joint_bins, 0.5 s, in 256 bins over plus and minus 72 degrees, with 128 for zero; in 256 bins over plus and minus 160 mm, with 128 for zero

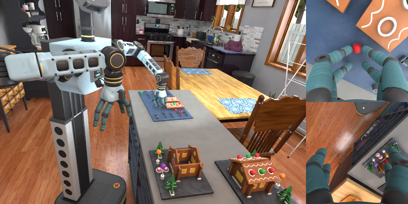R joints -14 102 30 134 -71 93 160, 332 -290 290, 0 0 -100, 36 93 0, 112, tips 19 -66 131, 19 66 131, -19 66 131, -19 -66 131. L joints 34 85 -65 112 -107 64 9, 353 394 28, 0 0 -100, 93 -38 -1, 16, tips 19 16 131, 19 -16 131, -19 -16 131, -19 18 131. Torso joints 779. Base. Camera 611 -831 653, -22 87 -43, 96 28 8

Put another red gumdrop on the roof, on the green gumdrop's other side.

128 128 128 128 128 128 128 255 128 128 128 128 128 128 128 128 128 128 128 128 128 128 128 128 128 128 128 35 128 130 128 128 127 127 128 134 128 128 124 128 128 128 128 128
